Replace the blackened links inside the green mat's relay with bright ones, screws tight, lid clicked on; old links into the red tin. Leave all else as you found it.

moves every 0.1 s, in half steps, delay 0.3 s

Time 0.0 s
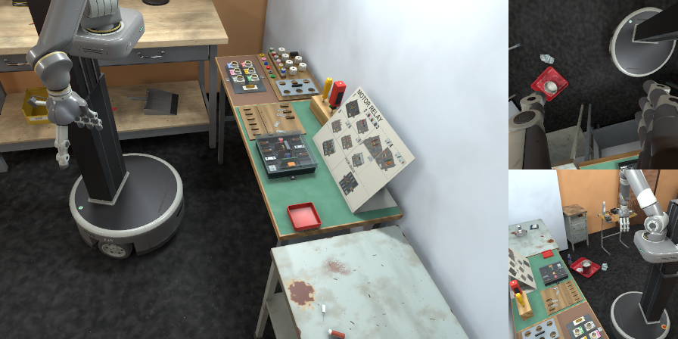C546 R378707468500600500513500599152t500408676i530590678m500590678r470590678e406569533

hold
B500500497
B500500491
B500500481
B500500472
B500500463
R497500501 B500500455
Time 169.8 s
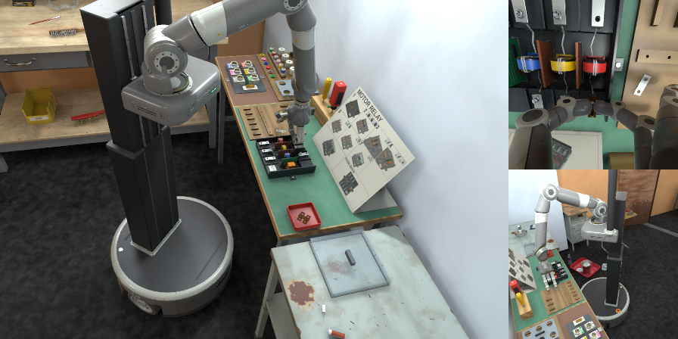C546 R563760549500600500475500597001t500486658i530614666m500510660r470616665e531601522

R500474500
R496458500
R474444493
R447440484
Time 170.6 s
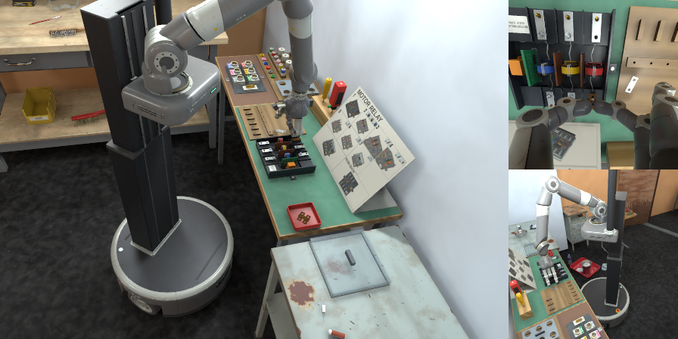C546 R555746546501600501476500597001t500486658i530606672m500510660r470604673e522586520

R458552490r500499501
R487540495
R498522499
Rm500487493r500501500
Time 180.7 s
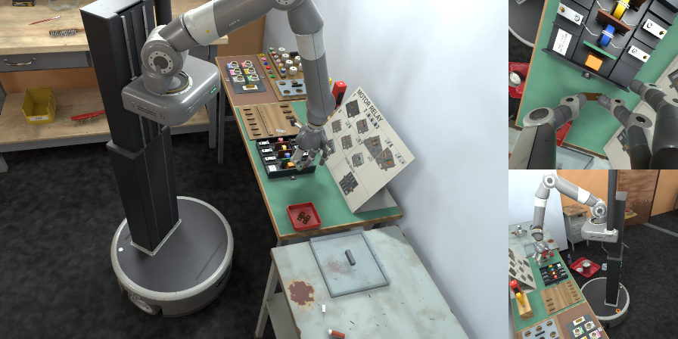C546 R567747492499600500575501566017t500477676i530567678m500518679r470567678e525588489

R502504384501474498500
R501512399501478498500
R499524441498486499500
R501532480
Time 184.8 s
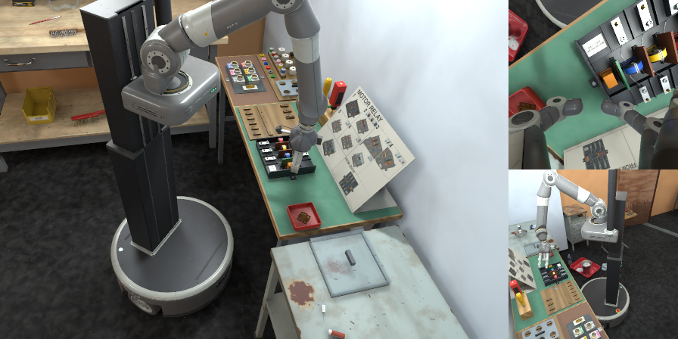C546 R560748507500600501528499596024t500474658i530624657m500521660r470624657e525587497

R484498622502482501500i500499500m500497499r500499500
R482498621503484499500i500502499m500501500r500501499
R483500624503484499500
R483502624502484501500
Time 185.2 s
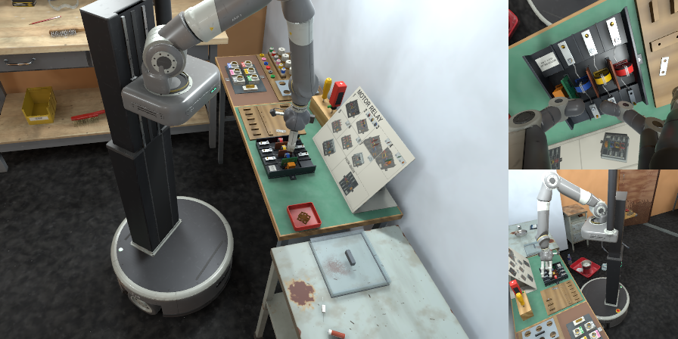C546 R556748538500600502514498599021t500476658i530623657m500520660r470624657e524587516

R484506613502484501500e486518571
R486512596503486499500e487522563
R492524559e499526540
R497532519e510528521
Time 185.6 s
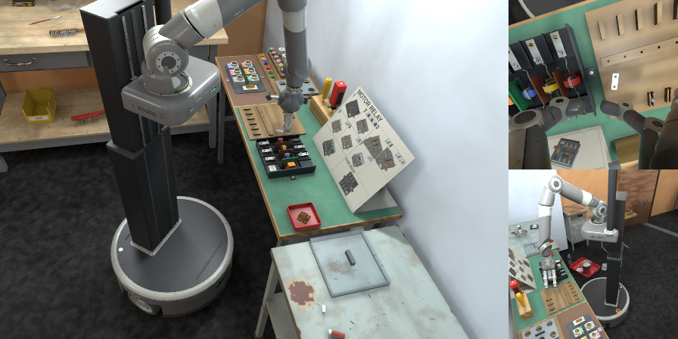C546 R553748562500600503503497600021t500476658i530625657m500521660r470625656e522591533

R500522500500500500500e509516505
Re503504499
hold
hold
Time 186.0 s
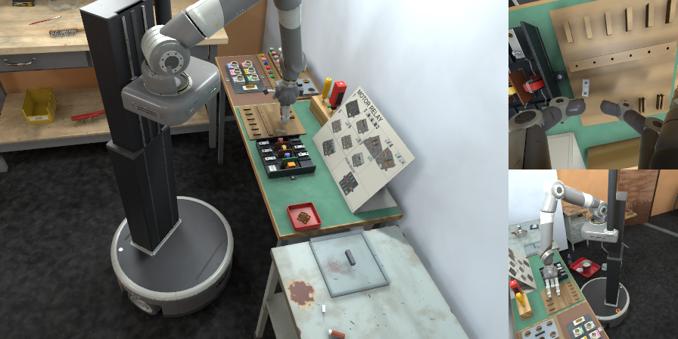C546 R552754573500600503498497600021t500476658i530625657m500521660r470625656e522596539

R499512488497516501500
R498528478494532499500
R497546485496522500500
R499556497
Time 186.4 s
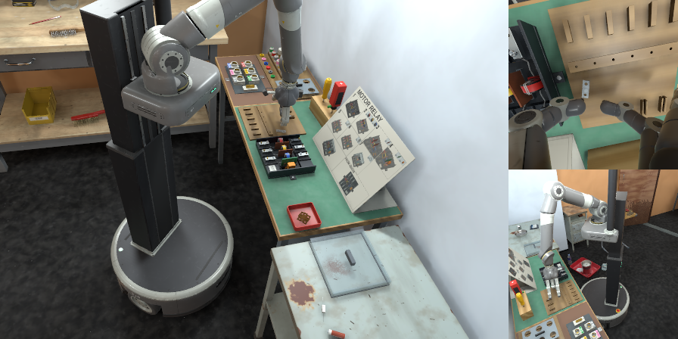C546 R552754573500600503500497600021t500476658i530625657m500521660r470625656e522596540

R501550498500502500500
R500532500
R500514500
hold
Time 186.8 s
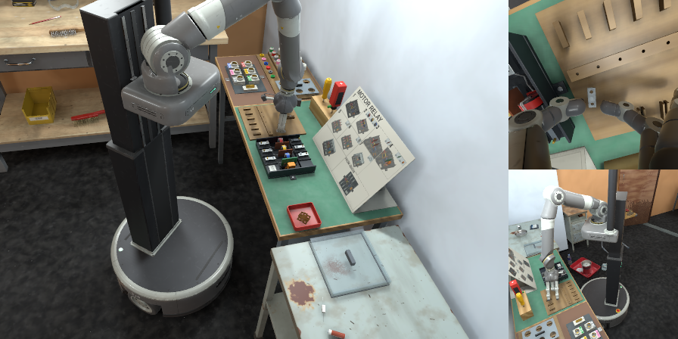C546 R551765570499600500513500599021t500476658i530625657m500521660r470625657e525605544

hold
hold
Rt500505500m500495500
hold
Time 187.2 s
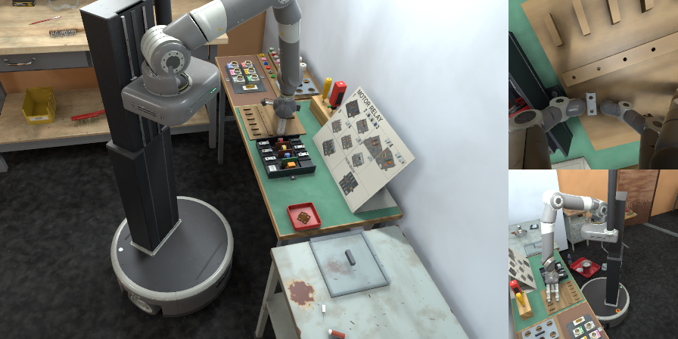C546 R551768570500600500514500599021t500476658i530625657m500521660r470625657e525607545

Rm500495500
Rt500504500m500495500
Rt500503500m500495500
Rt500504500m500495500
Rt500504500m500495500
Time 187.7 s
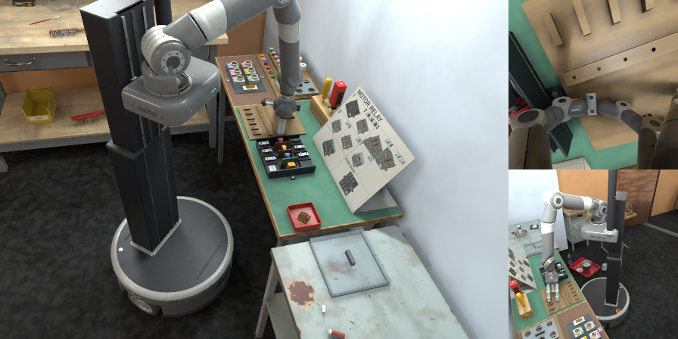C546 R551768570500600500514500599012t500481658i530625657m500516660r470625657e525607545

Rt500501499m500498499r500499501
Rt500502497i500497503m500494496r500495504
Rt500504496i500493506m500491494r500493506
Ri500492507r500493506
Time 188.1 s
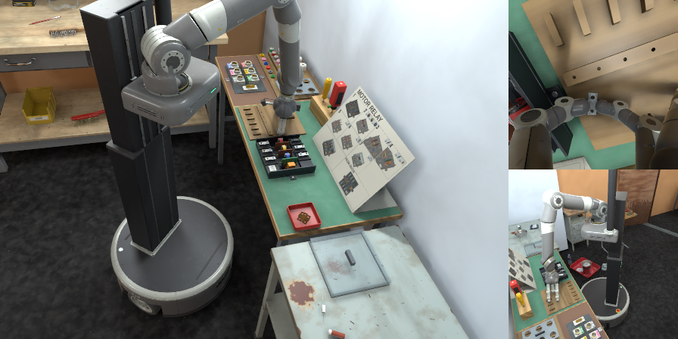C546 R551768570500600500514500599007t500483659i530625657m500513661r470625657e525606545

Rt500507497i500492506m500491495r500492506
R498498499i500492506r500492506
R498494499i500492506r500492506
R499480497498500499500i500492506r500492505
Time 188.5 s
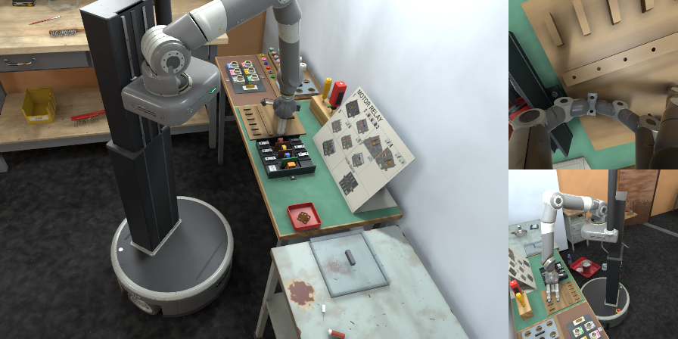C546 R551768570500600500514500599007t500482658i530618663m500513660r470618663e525606545

R501458498i500492505r500492505
R505436496500498500500i500494504r500492505
R509420487500492500500i500496503r500492505
R526430462502480501500i500495503r500492505
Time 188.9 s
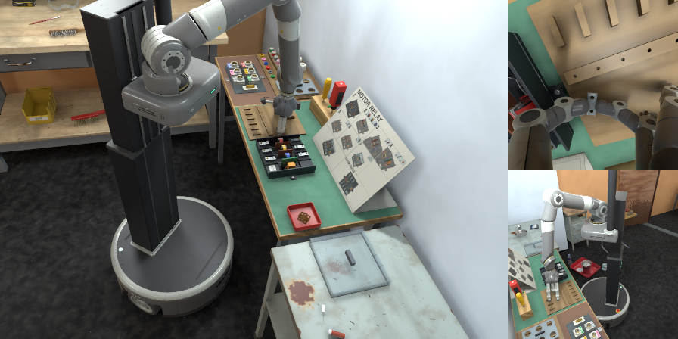C546 R551763570501600500514500599007t500482659i530609669m500513660r470609668e523602544

R547458430504462502500i500498501r500492504
R558494415505456503500i500501499r500494503
R557524421506460501500i500499500r500496502
R537540447504472500500r500496502
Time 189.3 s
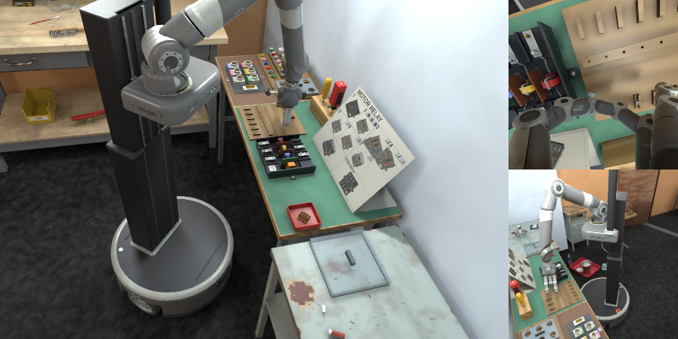C546 R559748559500600502492498600007t500482659i530603673m500513660r470599674e523591530

R516542479502488501500i500496502
R502532496i500496502
hold
Ri500496502
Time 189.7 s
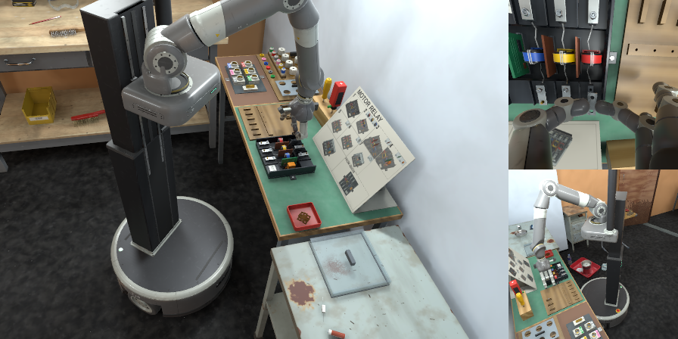C546 R565756550499600505475495597007t500482659i530602673m500513660r470596676e532599516

hold
R500500500
R502504501
R503508499
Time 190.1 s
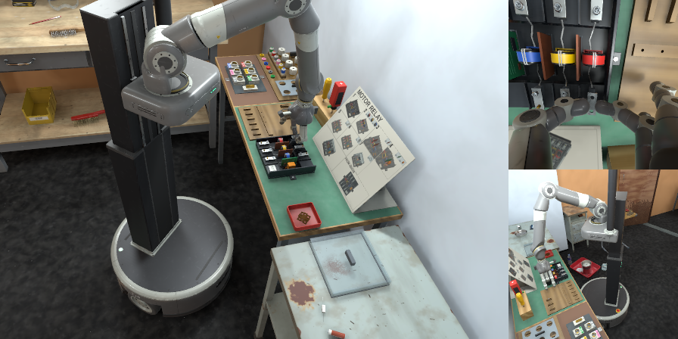C546 R565757549499600505475495597007t500482659i530598675m500513660r470595676e532600516

R501510498
R500510500
R500508500
R500508500
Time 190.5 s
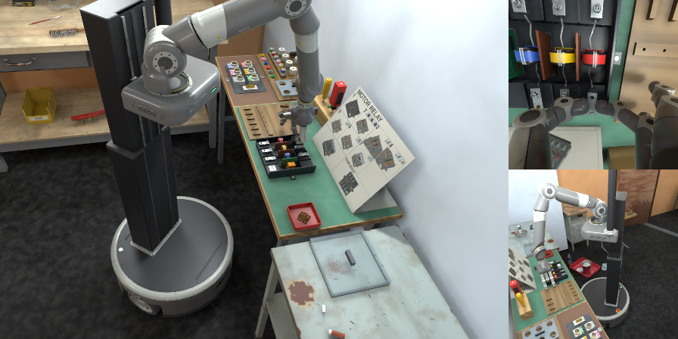C546 R566759549499600505475495597007t500482659i530598675m500513660r470595676e533602516

R500506500
hold
hold
Rt500505497i500499500m500493497
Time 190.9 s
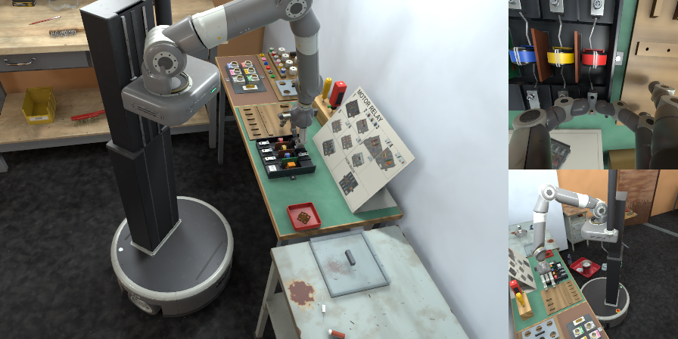C546 R566761550499600505475495597007t500482659i530598675m500513660r470595676e533603517

Rt500502499m500498499
Rt500499500i500501500m500501500
Rt500497500i500501500m500502500
Rt500496500m500504500
Rt500495500m500505500
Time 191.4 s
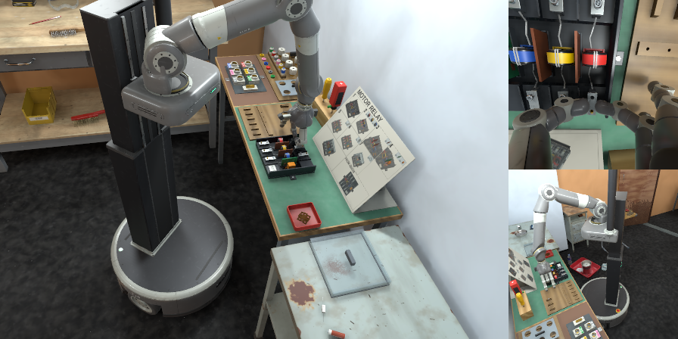C546 R566761549499600505475495597007t500482659i530598675m500513660r470595676e533603517

Ri500513492m500508500r500514492
Rt500498499i500520488m500508500r500517491
Ri500520487r500517490
Rt500500499i500514489m500505501r500516489
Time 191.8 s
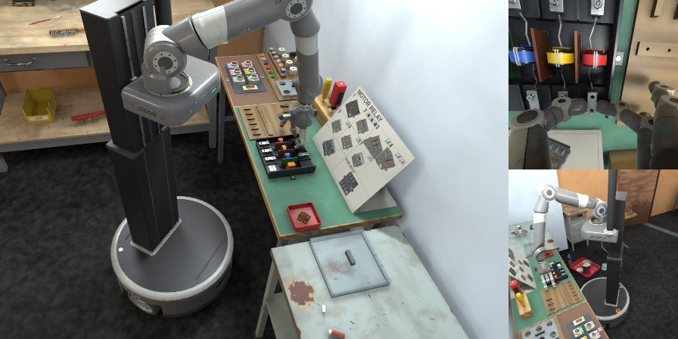C546 R566761549499600505475495597015t500478659i530600675m500517660r470597676e533603517

R500496500i500509493r500513490
R499472502i500506495m500503502r500511491
R499446511m500500501
R498442546i500501499m500497500
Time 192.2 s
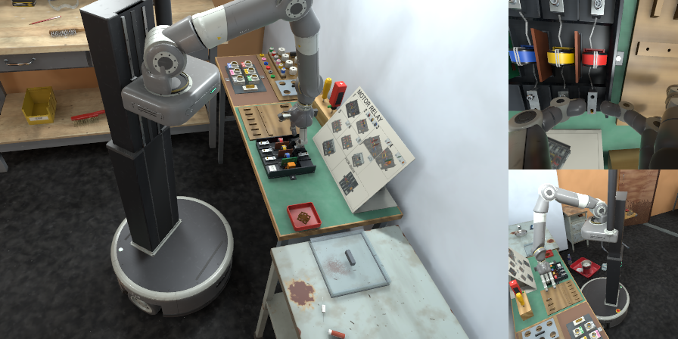C546 R565760549499600505475495597022t500477658i530622659m500523660r470620661e533603517

R496456581497500501500
R496478608494500499500i500501499
R495494619i500501499
R494502621496500498500
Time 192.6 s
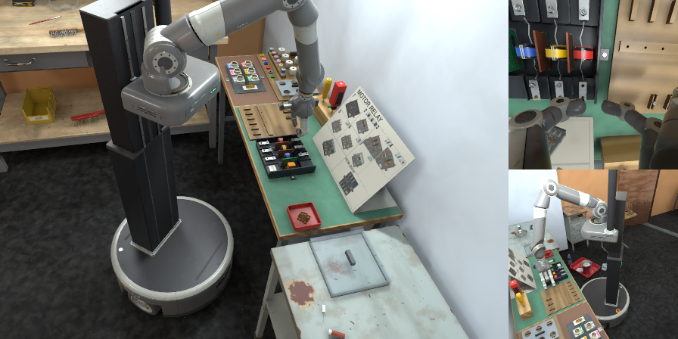C546 R565749559499600505475495597021t500477658i530624658m500521660r470624657e529596521

R497510615496500498500
R496534590
R497558562498500499500
R499556529
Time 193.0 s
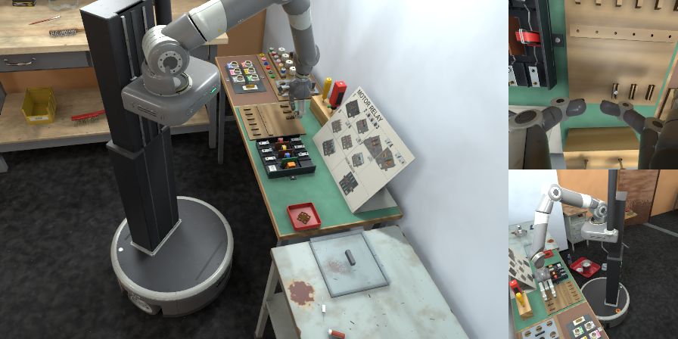C546 R564749586500600501475499597020t500477658i530624657m500520660r470624657e525602539

R499540506
R501520498
hold
R501500498
